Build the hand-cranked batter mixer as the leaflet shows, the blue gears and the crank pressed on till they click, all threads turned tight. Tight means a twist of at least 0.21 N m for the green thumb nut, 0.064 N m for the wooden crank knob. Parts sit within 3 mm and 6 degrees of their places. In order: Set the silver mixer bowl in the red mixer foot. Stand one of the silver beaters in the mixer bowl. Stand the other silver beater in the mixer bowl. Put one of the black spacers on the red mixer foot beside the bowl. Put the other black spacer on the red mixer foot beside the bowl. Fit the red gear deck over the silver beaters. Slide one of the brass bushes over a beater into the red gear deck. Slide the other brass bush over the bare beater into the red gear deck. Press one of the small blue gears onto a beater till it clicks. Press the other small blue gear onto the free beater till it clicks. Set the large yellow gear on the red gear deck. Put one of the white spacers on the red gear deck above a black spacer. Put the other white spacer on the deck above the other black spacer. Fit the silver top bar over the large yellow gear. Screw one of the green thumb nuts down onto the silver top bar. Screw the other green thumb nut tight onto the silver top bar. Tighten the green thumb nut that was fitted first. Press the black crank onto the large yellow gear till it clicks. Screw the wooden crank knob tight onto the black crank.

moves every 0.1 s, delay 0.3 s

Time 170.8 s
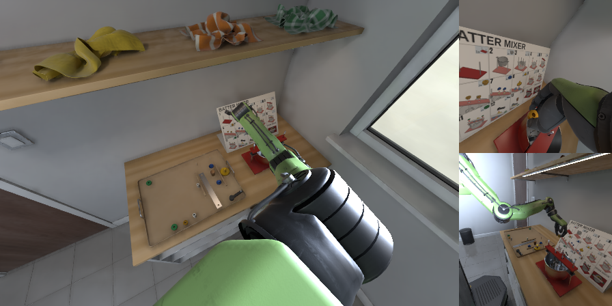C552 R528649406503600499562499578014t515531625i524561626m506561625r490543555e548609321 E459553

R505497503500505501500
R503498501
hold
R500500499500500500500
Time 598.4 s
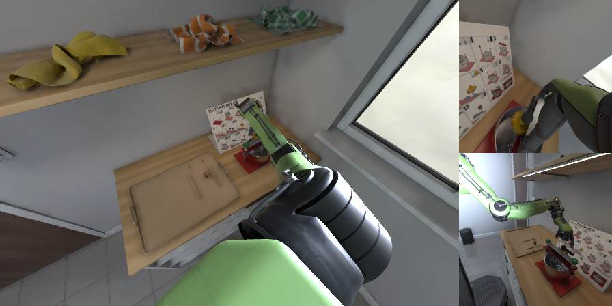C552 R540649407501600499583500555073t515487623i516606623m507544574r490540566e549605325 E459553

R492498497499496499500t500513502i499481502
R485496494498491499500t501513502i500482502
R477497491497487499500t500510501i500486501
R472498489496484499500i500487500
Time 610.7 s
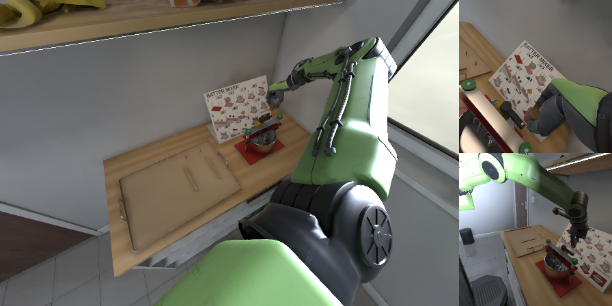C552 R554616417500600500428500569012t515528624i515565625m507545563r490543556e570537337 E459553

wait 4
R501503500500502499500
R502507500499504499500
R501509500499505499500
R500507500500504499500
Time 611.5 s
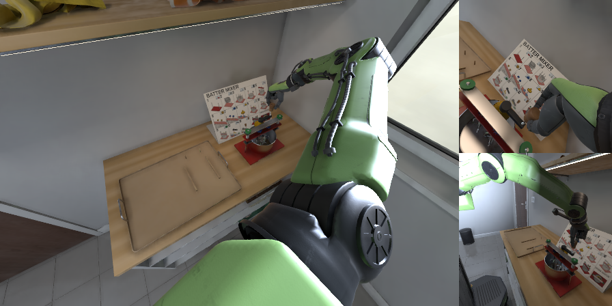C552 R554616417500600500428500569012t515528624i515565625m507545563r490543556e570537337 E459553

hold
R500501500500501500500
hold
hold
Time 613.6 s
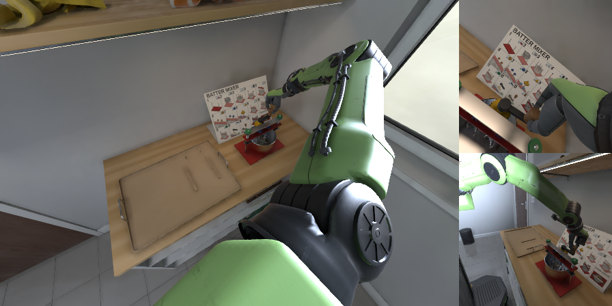C552 R554624418502600499442502581012t514528624i515565625m507545563r490543556e569539338 E459553

Rt500501499i500499499m500500502r500500502
R500500500t499495500i500505500r500499502
Rt496496500i504504500m500500503r500499503
Rt490500500i510501500
Rt485505500i514495500m500500502r500500502
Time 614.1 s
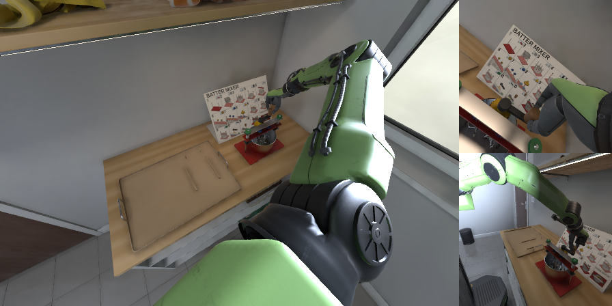C552 R554624418502600499442502581013t514527624i515565625m507545564r490543556e569539338 E459553

Rt486508500i513492500m500500502
Rt494509500i506491500r500500501
Rt504512500i498489498r500500501
Rt511514499i492486496m500500501
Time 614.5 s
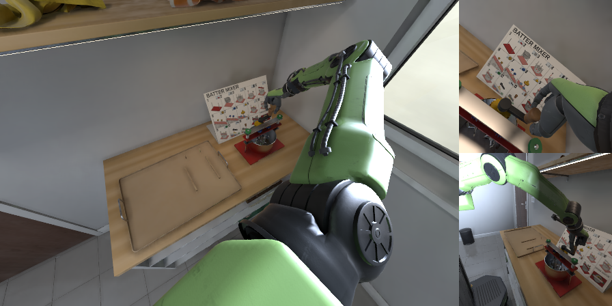C552 R555624418502600499442502581015t505525624i525567625m507545567r490542559e569539338 E459553

Rt514509499
Rr500500501
Ri494490496
Rt512509498m500500501
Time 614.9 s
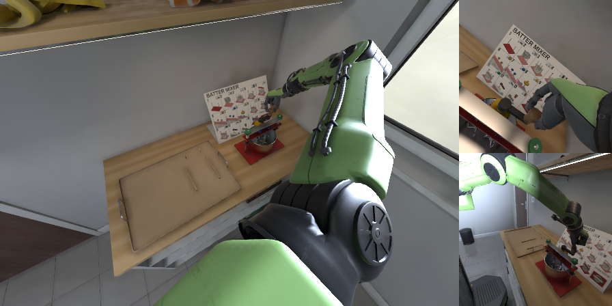C552 R555624418502600499442502581001t500536624i529558625m507545568r490542560e569539338 E459553

Rt512511497i493490495
Rt513512496
Rt512513495i494489495
Rt512515495i496488495
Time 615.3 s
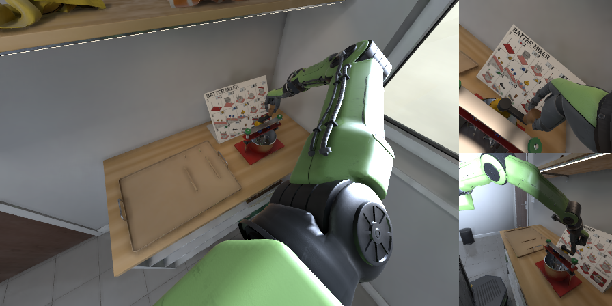C552 R555624418502600499442502581005t504532625i526559625m507545569r490542561e569539338 E459553

Ri496487495
Rt503500500i496501500
Rt501497500i498503500
Rt500495500i500505500
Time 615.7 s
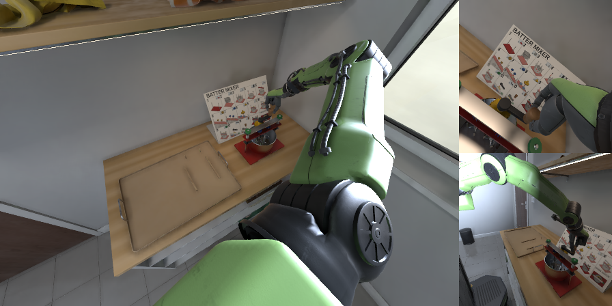C552 R555624418502600499442502581011t511528624i519563625m507545569r490542561e569539338 E459553

Rt498496500i502504500
Rt492499500i507501500
Rt487504500i513496500
Rt485508500i514493500
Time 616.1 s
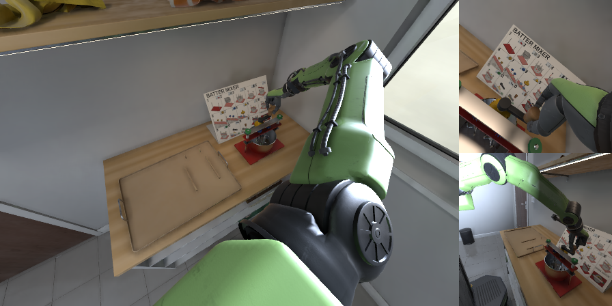C552 R555624418502600499442502581015t514525624i515567625m507545570r490542561e569539338 E459553

Rt491509499i509492499
Rt500511499i501490498
Rt509513499i494487497
Rt512514498i492486496
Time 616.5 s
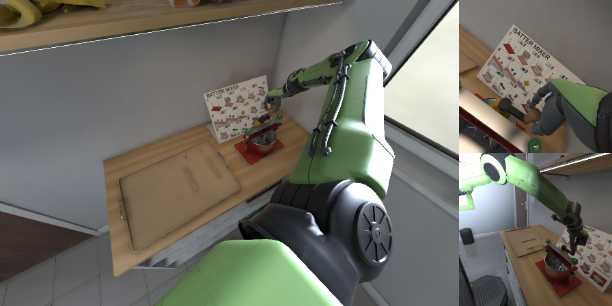C552 R555624418502600499442502581013t501527625i528565625m507545570r490542561e569539338 E459553

Rt512508499i493490497r500499501
Rt512508499
Rt512508498
Rt512510497i494490495
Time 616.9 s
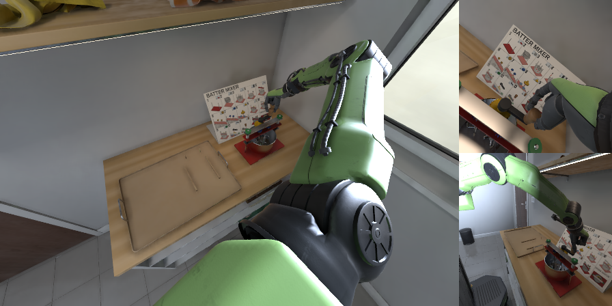C552 R555624418502600499442502581001t501535624i529558625m507545570r490542561e569539338 E459553

Rt513511496i494489495
Rt513512496i494489495
Rt513514495i495488495
Ri495487495
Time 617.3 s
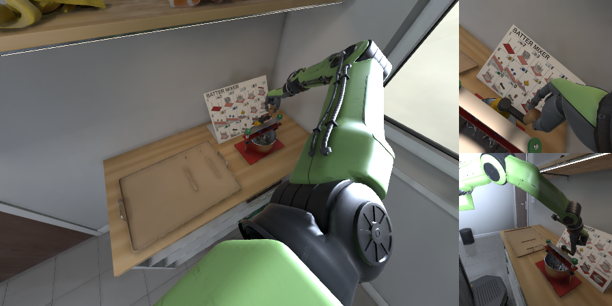C552 R555624418502600499442502581006t504531624i526560625m507545570r490541562e569539338 E459553

Rt510516495
Rt502499500i497502500
Rt500496500i500505500
Rt499496500i501505500
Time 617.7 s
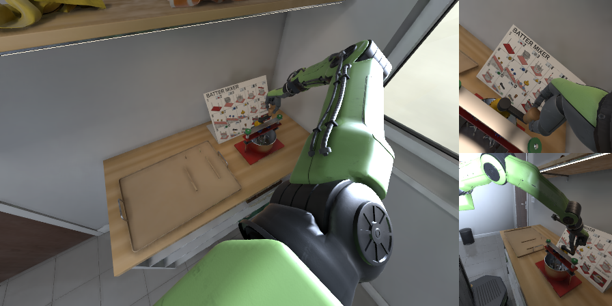C552 R555624418502600499442502581011t512528624i517564625m507545570r490541562e569539338 E459553

Rt495498500i506503500
Rt489502500i511499500
Rt485506500i514494500
Rt487508500i512492500
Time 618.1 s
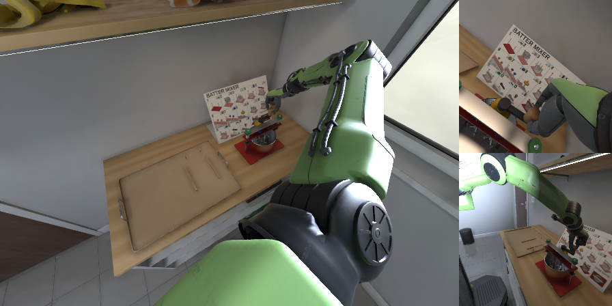C552 R555624418502600499442502581017t514525624i515568625m507545570r490541562e569539338 E459553

Rt496509499i504491499
Rt506512499i496488497
Rt512515498i492485495
Rt513509500i493489497
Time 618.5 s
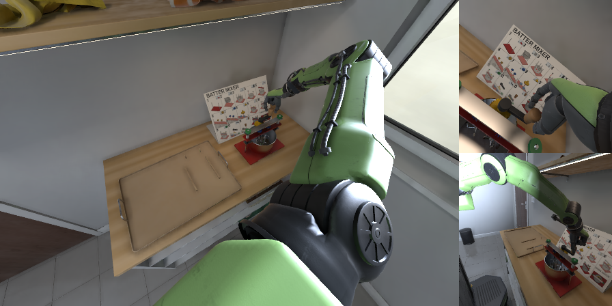C552 R555624418502600499442502581011t499528624i530564625m507545570r490541562e569539338 E459553

hold
Rt513509499i493489496
Rt512510497i493489495
Rt513511496i493488494
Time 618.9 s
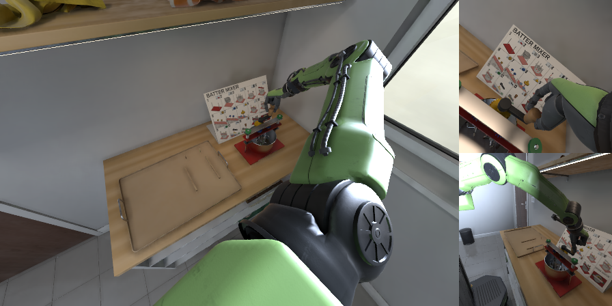C552 R555624418502600499442502581002t501534624i529559625m507545570r490541562e569539338 E459553

Rt513512495i493488494
Rt513514495i494488495
Ri495487495
Rt510517495
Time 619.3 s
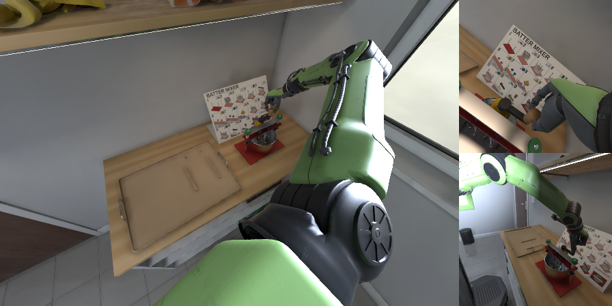C552 R555624418502600499442502581008t505530625i524561625m507545570r490541562e569539338 E459553

Rt502500500i497502500
Rt500497499i499504500
Rt499496499i500505500
Rt496497500i503503500
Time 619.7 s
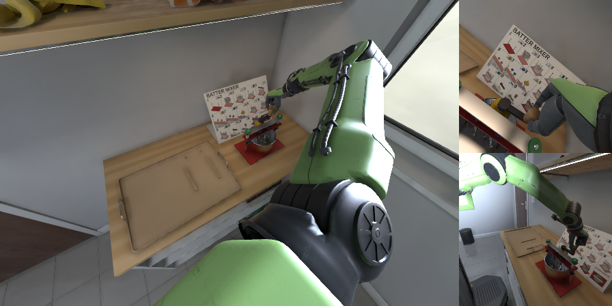C552 R555624418502600499442502581012t514527624i516564625m507545570r490541562e569539338 E459553

Rt491500500i509500500
Rt486505500i514496500
Rt486508500i514493500
Rt492509500i507492500
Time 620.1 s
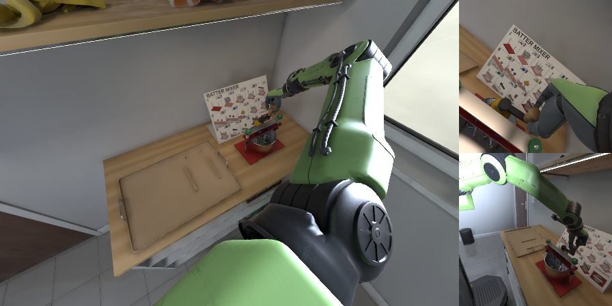C552 R555624418502600499442502581018t514524624i516569625m507545570r490541562e569539338 E459553

Rt502511500i499489499
Rt510514499i493486496
Rt512514498i492486495
Rt513509499i493489496
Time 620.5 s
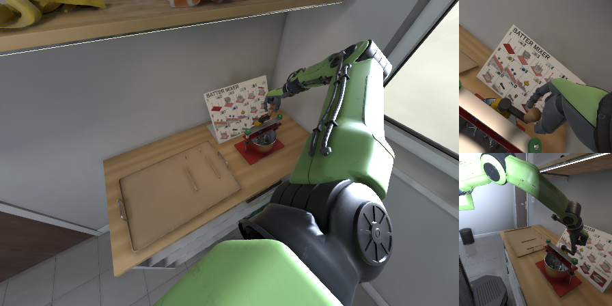C552 R555624418502600499442502581008t498530624i532563625m507545570r490541562e569539338 E459553

Rt513508499
R500500500t514509498i494489495
Rt513510497i493489495
Rt513512496
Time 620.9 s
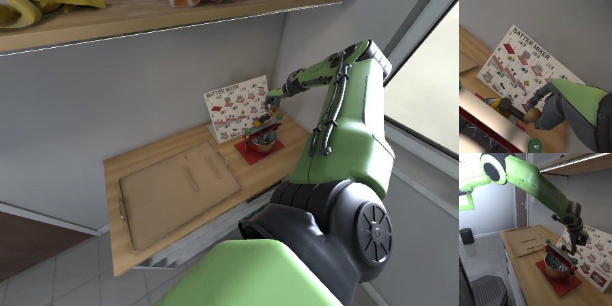C552 R555624418502600499442502581002t501535624i528559625m507545570r490541562e569539338 E459553

Rt513513496i494488495
Rt512515495i495487495
Rt511516495
Ri498486495
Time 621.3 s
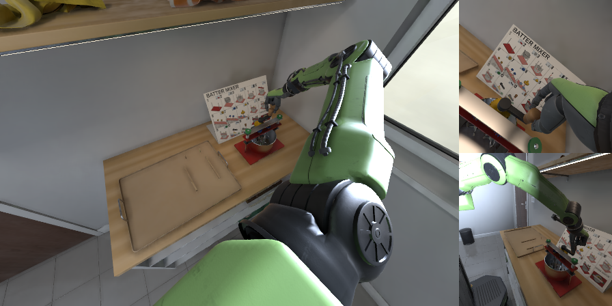C552 R555624418502600499442502581009t506529624i523562625m507545570r490541562e569539338 E459553

Rt502498500i498503500
Rt501495500i499506500
Rt499496500i501505500
Rt493498500i506502500
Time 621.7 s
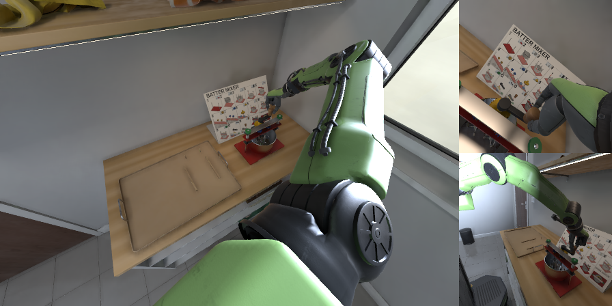C552 R555624418502600499442502581011t514528624i516564625m507545570r490541562e569539338 E459553

Rt487503500i512497500
Rt484507500i514493500
Rt489509500i510492500
Rt498510499i502491499
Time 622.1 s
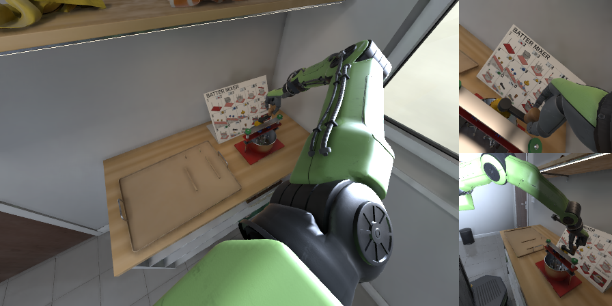C552 R555624418502600499442502581018t513524624i517569625m507545570r490541562e569539338 E459553

Rt508513499i495488497
Rt512514498i492485495
Rt513508499i494489496
Ri494490496
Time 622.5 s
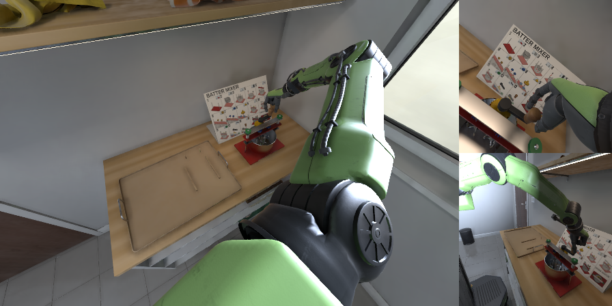C552 R555624418502600499442502581005t498532624i531561625m507545570r490541562e569539338 E459553

Rt513508499i494490496
Rt512509497i493490495
Rt513511497
Rt513512496i494488495
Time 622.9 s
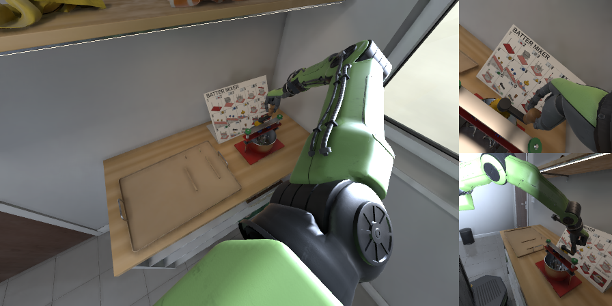C552 R555624418502600499442502581003t502534624i528559625m507545570r490541562e569539338 E459553

Rt513514495i495488495
Rt512515495i495487495
Rt511516495
Rt503499500i497502500
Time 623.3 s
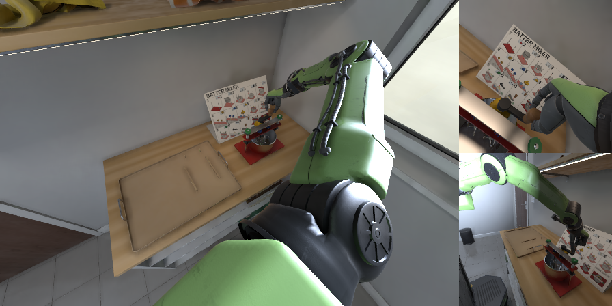C552 R555624418502600499442502581009t506529624i522562625m507545570r490541562e569539338 E459553

Rt501496500i499505500
Rt499495500i500506500
Rt496497500i504503500
Rt490501500i510499500
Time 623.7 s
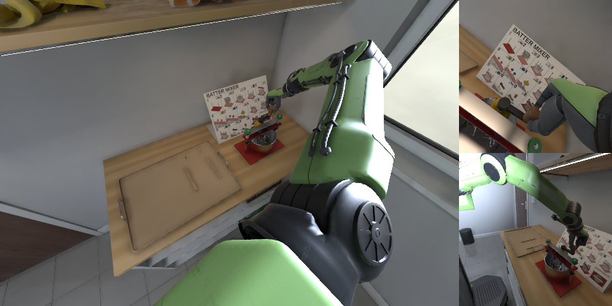C552 R555624418502600499442502581011t514528624i515564625m507545570r490541562e569539338 E459553

Rt485505500i514495500
Rt486508500i513492500
Rt494509500i506492500
Rt505512499i498489498
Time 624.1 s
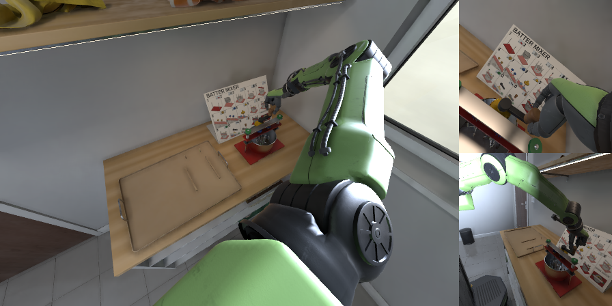C552 R555624418502600499442502581018t510524624i520569625m507545570r490541562e569539338 E459553

Rt511515498i492486496
Rt514509499
hold
Rt513508499i494489496
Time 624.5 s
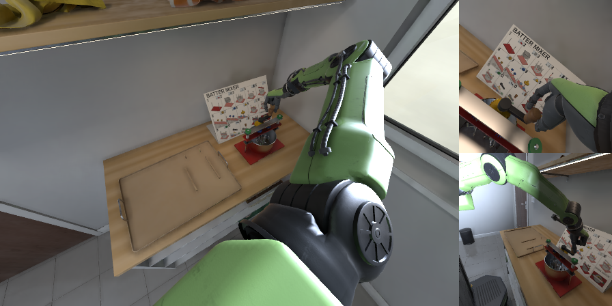C552 R555624418502600499442502581003t499534624i531559625m507545570r490541562e569539338 E459553

Rt512510497i493489495
Rt512511497
Rt513513496i494488495
Rt513514496i494488495
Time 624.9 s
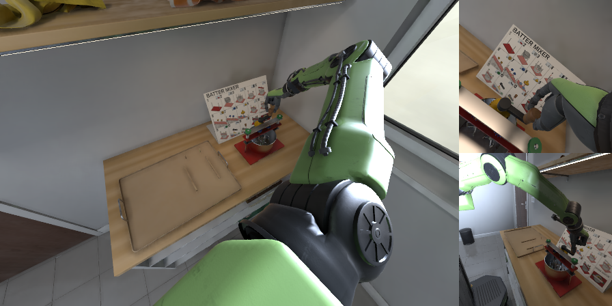C552 R555624418502600499442502581005t503532625i528560625m507545570r490541562e569539338 E459553

Rt512515495
Rt511516495i496487495
Rt503500499i496501500
Rt501498500i498503500
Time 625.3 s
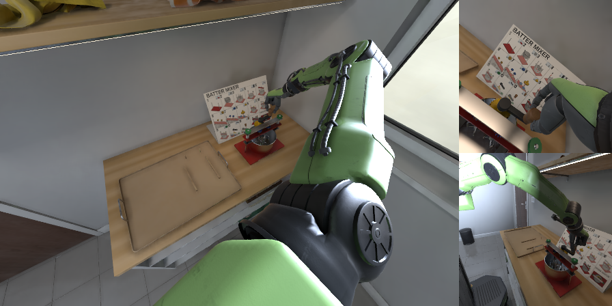C552 R555624418502600499442502581010t508528625i521562625m507545570r490541562e569539338 E459553

Rt500495500i500505500
Rt498497500i502504500
Rt492499500i507501500
Rt487504500i513497500
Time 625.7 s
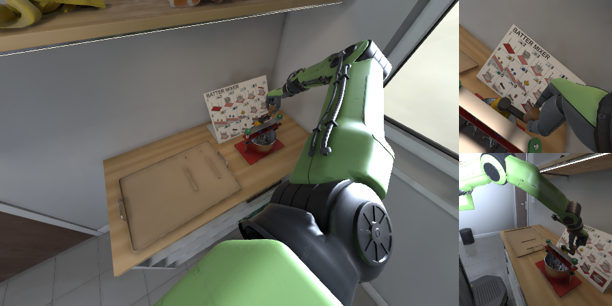C552 R555624418502600499442502581014t514526624i515566625m507545570r490541562e569539338 E459553

Rt485508500i514493500
Rt491509499i509492499
Rt500510499i501490498
Rt509513499i494487497
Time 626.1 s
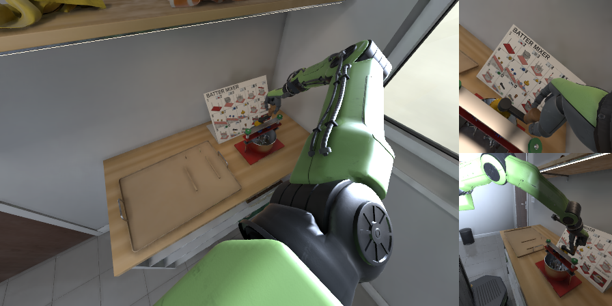C552 R555624418502600499442502581017t507524624i523568625m507545570r490541562e569539338 E459553

Rt512514498i492485496
Rt513509500i493489497
Rt513509499
Rt513509498i493489495
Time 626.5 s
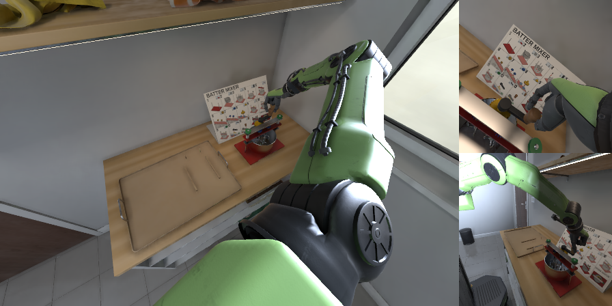C552 R555624418502600499442502581002t500534624i530559624m507545570r490541562e569539338 E459553

R499501499t513510497i493489495
Rt513512496i493489494
Rt513513496i494488495
Rt513515495i495488495
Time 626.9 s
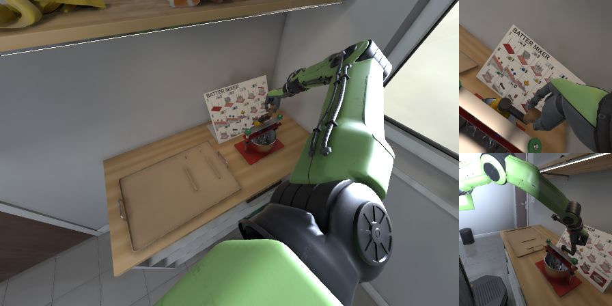C552 R555624418502600499442502581005t503532625i527560626m507545570r490541562e569539338 E459553

Rt512516495
Ri498487496
Rt503499500i498502500
Rt502496500i499505500
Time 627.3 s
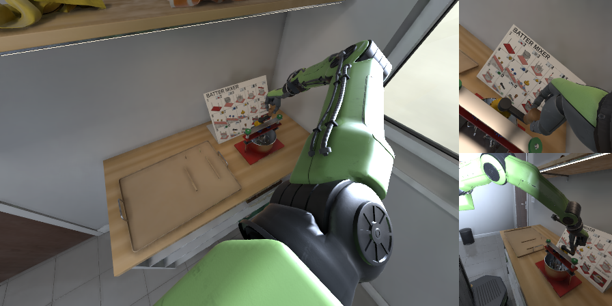C552 R554624418502600499442502581011t509528624i519563625m507545570r490541562e569539338 E459553

Rt500495500
R500500500t495498500i505503500
Rt488502500i511499500
Rt485506500i515494500
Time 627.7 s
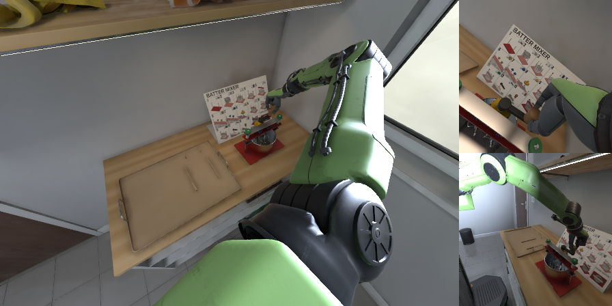C552 R554624418502600499442502581014t514526624i515566625m507545570r490541562e569539338 E459553

Rt487508500i512492500
Rt496509499i504491499
Rt506513499i496488497
Rt512515498i492485496
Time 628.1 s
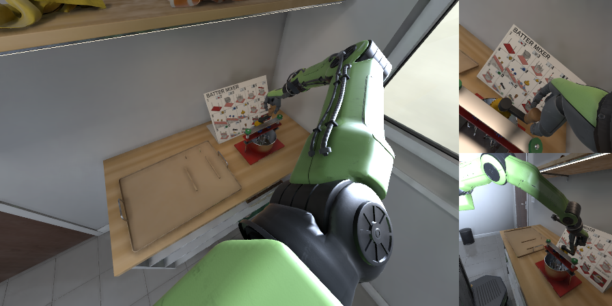C552 R555624418502600499442502581015t503526624i526567625m507545570r490541562e569539338 E459553

Rt513509500i493489497
Rt512507499
Rt512508499i493490496
Rt512509497i493489495
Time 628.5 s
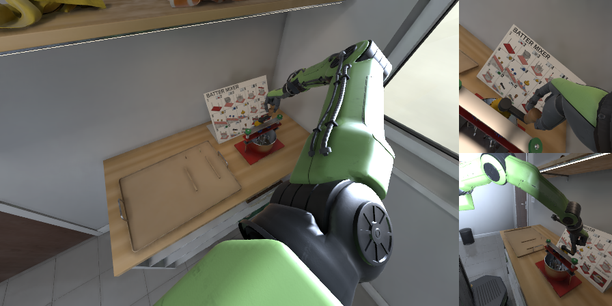C552 R555624418502600499442502581001t501536624i530558625m507545570r490541562e569539338 E459553

Rt512511497
Rt513513496i494489495
Rt513515495i495488495
Ri495487495
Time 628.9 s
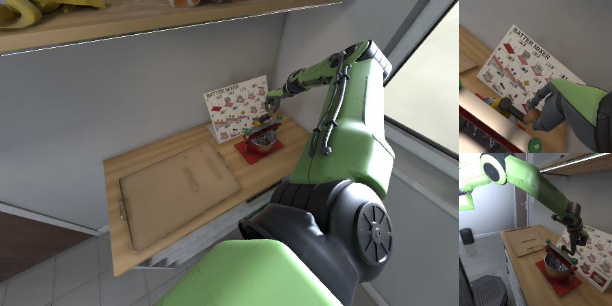C552 R555624418502600499442502581006t504531625i525560626m507545570r490541562e569539338 E459553

Rt510516495i497486495
Rt503500499i497501499
Rt501497500i499504500
Rt500496500i500505500
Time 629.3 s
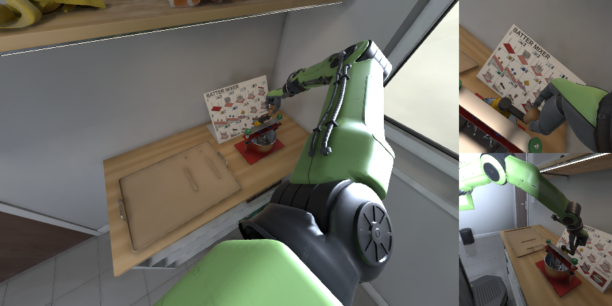C552 R555624418502600499442502581011t511528625i518563625m507545570r490541562e569539338 E459553

Rt497497500i503504500
Rt491500500i509501500
Rt486504500i514496500
Rt486508500i514492500
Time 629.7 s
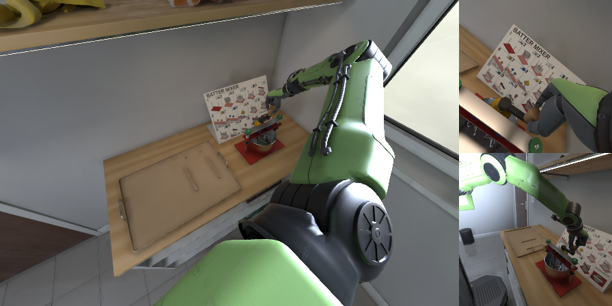C552 R555624418502600499442502581016t514525624i515567625m507545570r490541562e569539338 E459553

Rt492509499i507491499
Rt502511499i499489498
Rt510514498i493486496
Rt512514498i492486496
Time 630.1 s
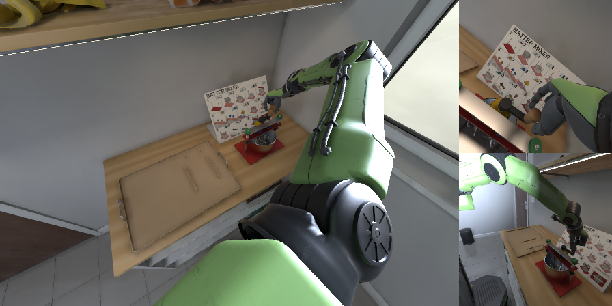C552 R555624418502600499442502581013t501527625i529565625m507545570r490541562e569539338 E459553

Rt512508500i493490497
Rt513507499
Ri494490495
Rt513509497i494490495
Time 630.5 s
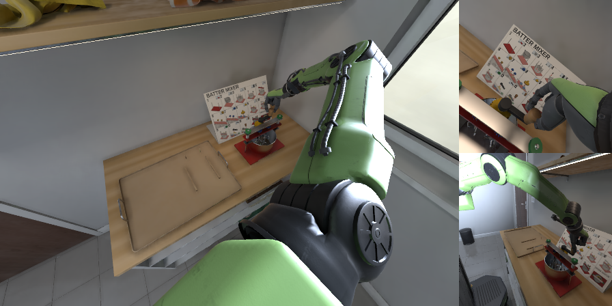C552 R555624418502600499442502581000t501536624i529558625m507545570r490541562e569539338 E459553

Rt513511496i494490495
Rt513513496i494489495
Rt512514495i495488495
Rt511515495i496487495
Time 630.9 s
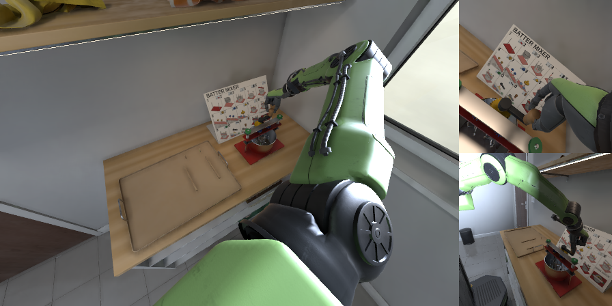C552 R555624418502600499442502581006t505531624i525560625m507545570r490541562e569539338 E459553

hold
Rt502498500i498503500
Rt500496500i500506500
Rt498496500i501505500
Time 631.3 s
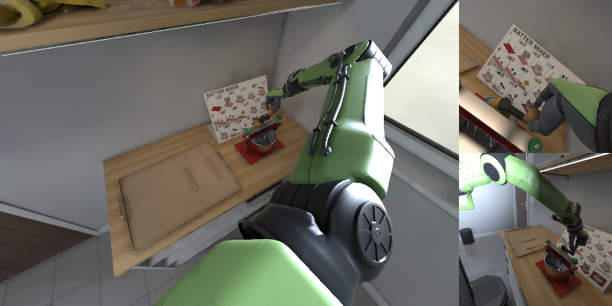C552 R555624418502600499442502581011t512528624i517563625m507545570r490541562e569539338 E459553

Rt493498500i506502500
Rt488502500i512497500
Rt485507500i514493500
Rt489509500i510492500
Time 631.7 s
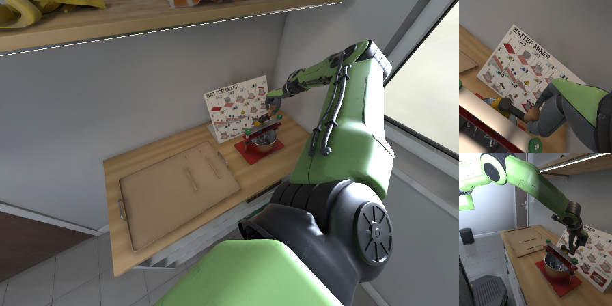C552 R555624418502600499442502581017t514524624i515568625m507545570r490541562e569539338 E459553

Rt498510500i503491499
Rt507513499i495488497
Rt512515498i492485496
Rt513509499i493489497
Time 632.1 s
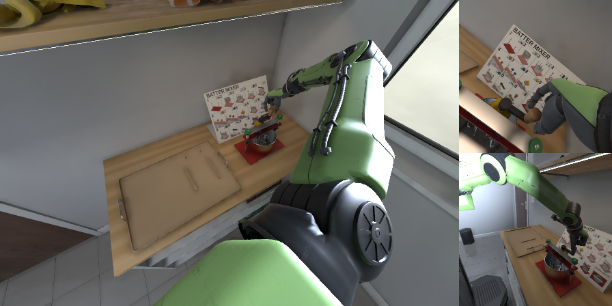C552 R555624418502600499442502581010t498529624i530563625m507545570r490541562e569539338 E459553

Ri494490496
Rt513508498
Rt513510497i494490495
Rt513511497i494489495
